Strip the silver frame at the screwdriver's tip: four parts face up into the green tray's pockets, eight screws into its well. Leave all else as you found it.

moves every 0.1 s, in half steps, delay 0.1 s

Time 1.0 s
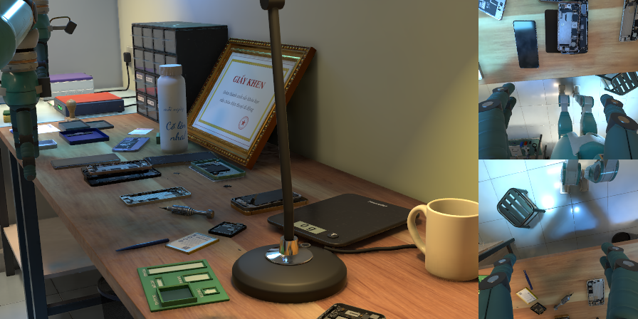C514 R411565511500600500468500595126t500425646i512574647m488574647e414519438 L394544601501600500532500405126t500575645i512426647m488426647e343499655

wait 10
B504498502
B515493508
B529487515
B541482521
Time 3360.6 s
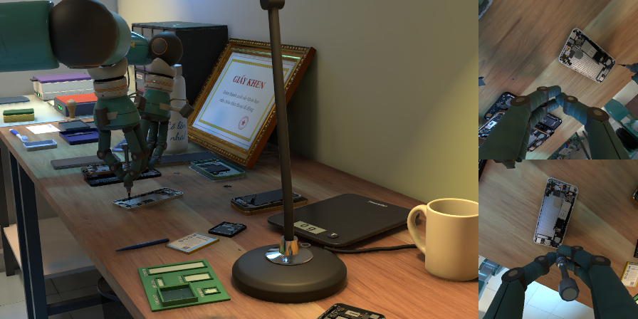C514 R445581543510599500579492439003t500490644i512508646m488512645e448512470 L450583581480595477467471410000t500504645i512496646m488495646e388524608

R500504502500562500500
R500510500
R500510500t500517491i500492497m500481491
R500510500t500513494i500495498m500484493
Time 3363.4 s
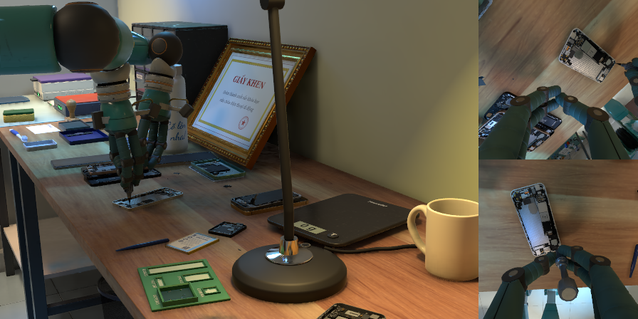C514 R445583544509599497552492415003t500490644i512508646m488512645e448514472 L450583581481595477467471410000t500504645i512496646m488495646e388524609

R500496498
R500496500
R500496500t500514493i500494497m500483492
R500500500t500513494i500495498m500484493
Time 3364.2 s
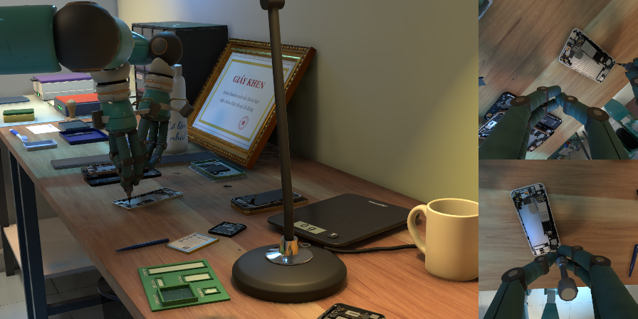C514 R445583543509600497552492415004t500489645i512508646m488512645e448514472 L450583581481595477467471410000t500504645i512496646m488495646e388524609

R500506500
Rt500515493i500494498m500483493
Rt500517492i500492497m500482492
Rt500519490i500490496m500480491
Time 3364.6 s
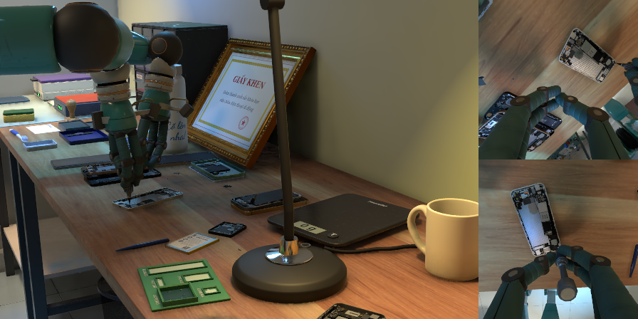C514 R445583543509599497552492415004t500489645i512508646m488512645e448514472 L450583581481595477467471410000t500504645i512496646m488495646e388524609

Rt500520489m500479490
hold
hold
R500500498
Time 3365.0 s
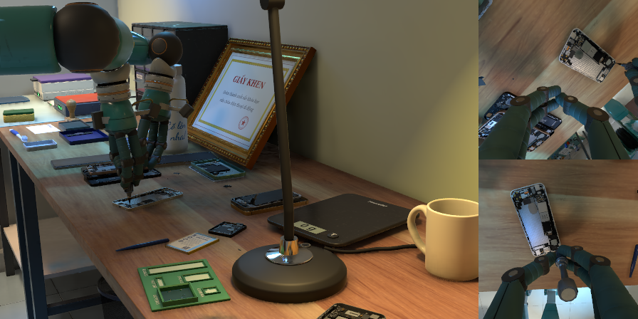C514 R445583543509599497552492415003t500490644i512508646m488512645e448514472 L450583581481595477467471410000t500504645i512496646m488495646e388524609

R500496498
R500494500
Rt500514494i500495498m500483493
R498500500t500513494m500484493
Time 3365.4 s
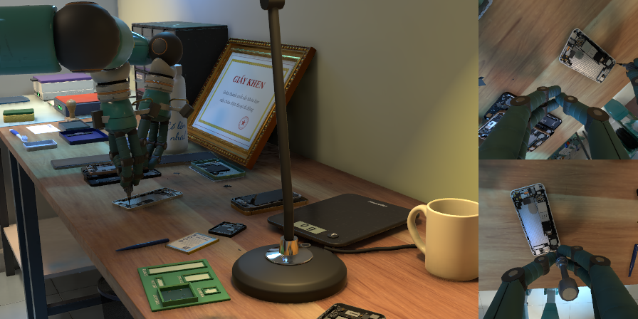C514 R445583543509600496552492415003t500490644i512508646m488512645e448514472 L450583581480595477467471410000t500504645i512496646m488495646e388524609

R500504500
R500504500
R500504500
R500504500
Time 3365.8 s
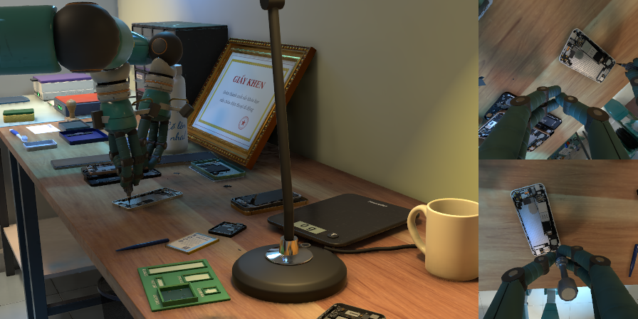C514 R445583543509600496552492415004t500489645i512508646m488512646e448514472 L450583581481595477467471410000t500504645i512496646m488495646e388524609

R500504500
Rt500515493i500494498m500483493
Rt500517491i500492496m500481491
Rt500519490i500491496m500480490
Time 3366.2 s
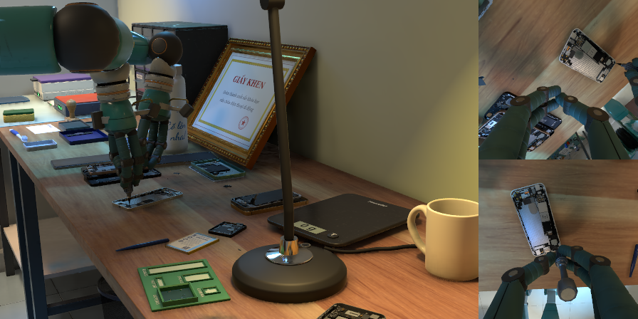C514 R445583543509599497552492415004t500489645i512508646m488512646e448514472 L450583581481595477467471410000t500504645i512496646m488495646e388524609

Rt500520489i500490495m500479489
Ri500490496m500479490
hold
R500500500
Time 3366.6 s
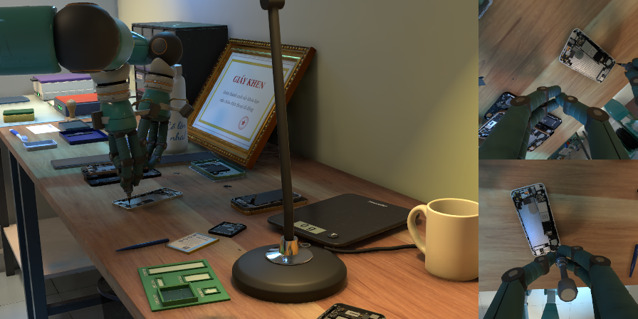C514 R445583543509599497552492415003t500490644i512508646m488512645e448514472 L450583581481595477467471410000t500504645i512496646m488495646e388524609

R500496500e500490498
R500494498
Rt500514494i500495498m500483493
R498500498t500513494m500484493
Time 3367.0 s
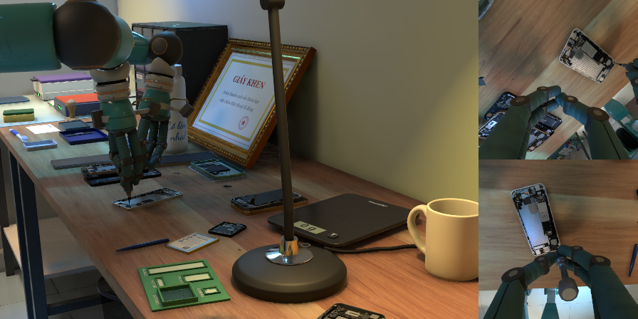C514 R445583543509600496552492415003t500490644i512508646m488512645e448513472 L450583581481595477467471410000t500504645i512496646m488495646e388524608

R498502500
R500504500
R500504500
R500504500
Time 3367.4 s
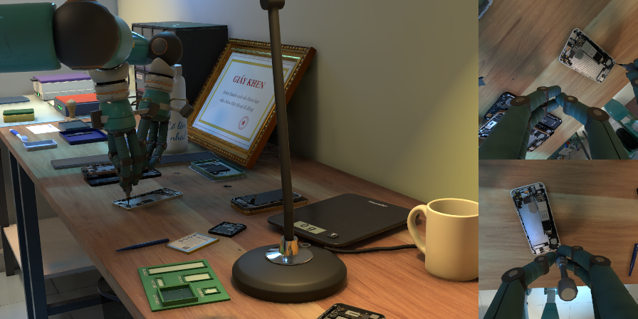C514 R444583543509600497552492415004t500489645i512508646m488512646e448513472 L450583581480595477467471410000t500504645i512496646m488495646e388524608

R500504500
hold
R500504500t500516492i500493497m500482492
Rt500518491i500491497m500481491
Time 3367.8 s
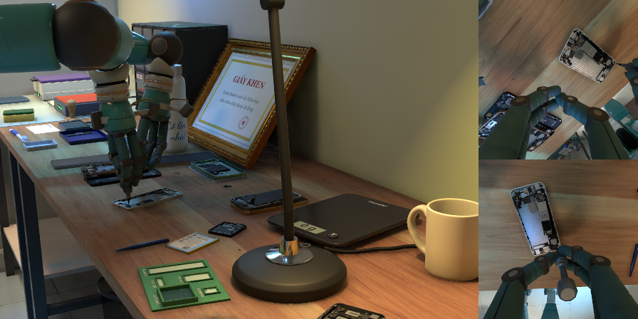C514 R444583543509599497552492415004t500489645i512508646m488512645e448513472 L450583581481595477467471410000t500504645i512496646m488495646e388524608

Rt500520489i500490495m500479490
hold
hold
Ri500490496
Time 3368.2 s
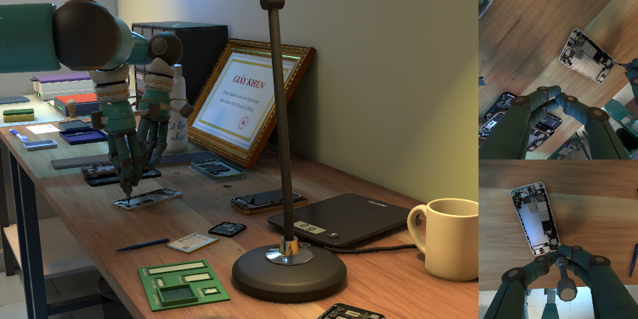C514 R444583543509599497552492415003t500490644i512508646m488512645e448513472 L450583581481595477467471410000t500504645i512496646m488495646e388524608

hold
R500498500
R500496500
R500496500t500519490
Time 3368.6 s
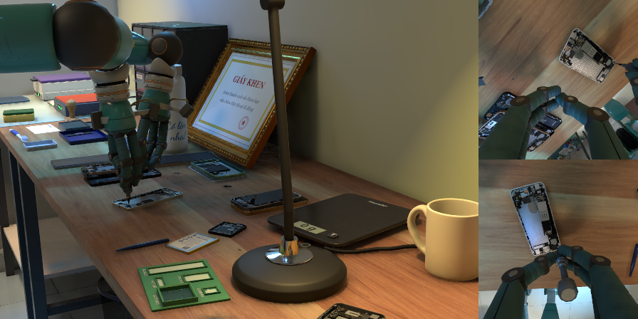C514 R444583543509600496552492415003t500490644i512508646m488512645e448513472 L450583581481595477467471410000t500504645i512496646m488495646e388524608

Rt500513494i500495498m500484493
R500500500
R500502500
R500504500
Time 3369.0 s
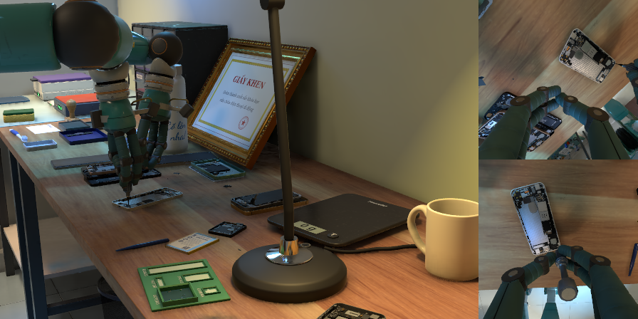C514 R444583543509600496552492415004t500489645i512508646m488512645e448513472 L450583581481595477467471410000t500504645i512496646m488495646e388524608

R500504500
R500504500
R500506500
Rt500514493
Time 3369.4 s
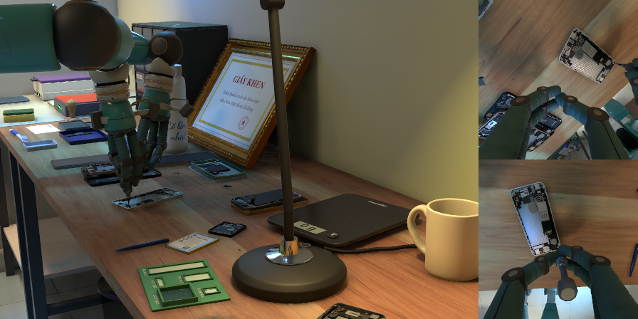C514 R444583543509600497552492415004t500489645i512508646m488512645e448513472 L450583581481595477467471410000t500504645i512496646m488495646e388524608

Rt500517492i500493497m500482492
Rt500519490i500491496m500480490
Rt500520489i500490495m500479490
hold
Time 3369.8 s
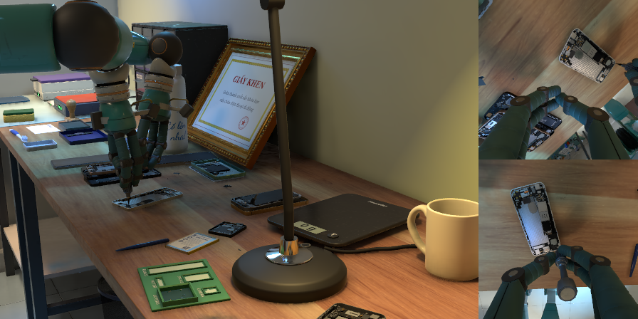C514 R444583543509599497552492415003t500490645i512508646m488512645e448513472 L450583581481595477467471410000t500504645i512496646m488495646e388524608

Ri500490496
hold
hold
hold
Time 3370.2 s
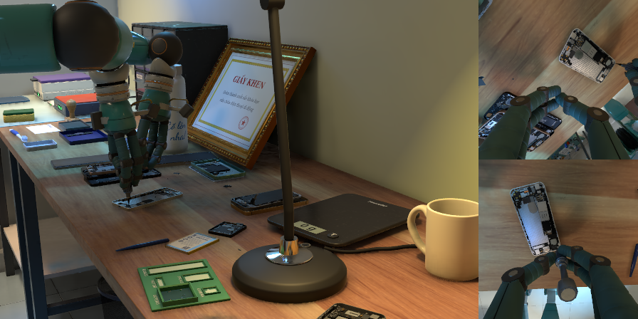C514 R444584543509599497552492415003t500490644i512508646m488512645e448513472 L450583581481595477467471410000t500504645i512496646m488495646e388524608

hold
hold
hold
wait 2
R500498500
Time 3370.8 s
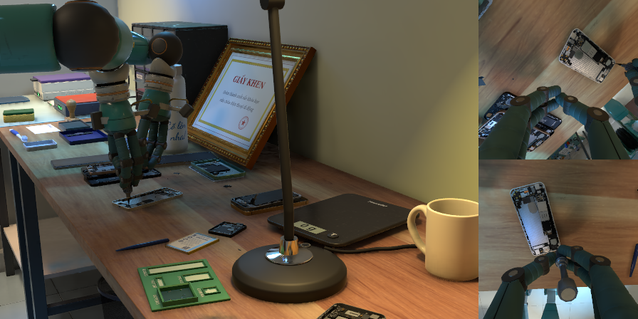C514 R444583543509599497552492415003t500490644i512508646m488512645e448513472 L450583581481595477467471410000t500504645i512496646m488495646e388524608

R500494500
Rt500517491i500492497m500481491
Rt500513494i500495498m500484493
hold
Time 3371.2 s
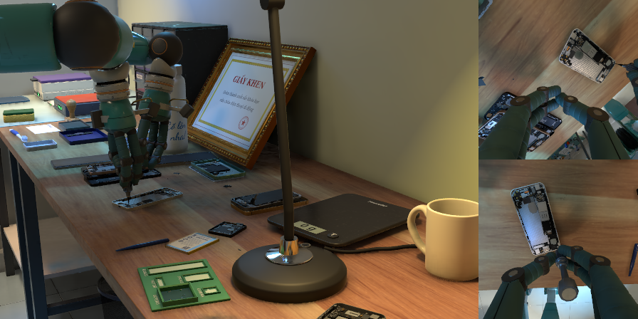C514 R444583543509600496552492415003t500490644i512508646m488512645e448513472 L450583581481595477467471410000t500504645i512496646m488495646e388524608

hold
hold
R500502500
R500504500
R500506500
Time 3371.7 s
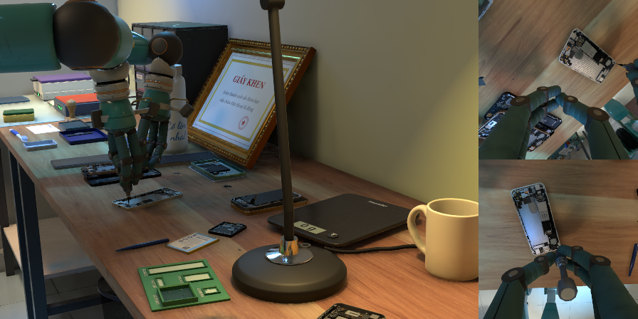C514 R444583543509600497552492415004t500489645i512508646m488512645e448513472 L450583581481595477467471410000t500504645i512496646m488495646e388524608

hold
R500504500
hold
hold
